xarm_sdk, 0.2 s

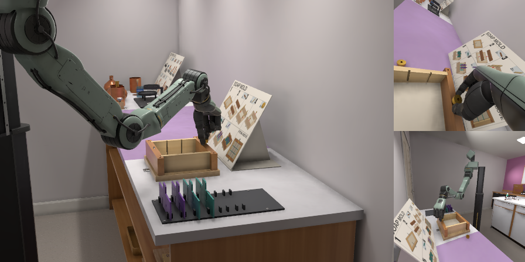R 170 719 102, 0 0 -100, -8 100 0, 10, tips 17 36 149, 23 76 151, 8 54 93, -14 48 82. Base. Camera 984 -833 559, -46 85 -24, 88 48 -1
arm.set_servo_cartesian([170.4, 719.2, 102.1, 179.8, -0.1, -175.6])
arm.set_gripper_position(75)
arm.move_thumb(17.4, 35.7, 148.8)
arm.move_index(23.1, 75.8, 150.8)
arm.move_middle(8.0, 54.2, 92.7)
arm.move_ring(-13.6, 48.5, 82.4)
base.move(0.0, 0.0, 0.0)

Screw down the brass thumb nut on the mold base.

arm.set_servo_cartesian([169.9, 718.6, 102.8, 179.8, -0.1, -175.7])
arm.set_gripper_position(71)
arm.move_thumb(21.3, 34.7, 148.8)
arm.move_index(20.2, 76.7, 150.7)
arm.move_middle(8.0, 53.8, 92.3)
arm.move_ring(-13.6, 48.5, 81.7)
